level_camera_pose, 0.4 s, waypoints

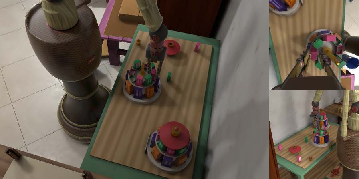R 103 1026 783, -1 100 -1, -96 -1 29, 34. Base. Camera 1986, 0 84 54, 100 0 0
R526757446499600499404499529034 B500500500

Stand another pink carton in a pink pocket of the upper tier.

R526742454499600499404499527034
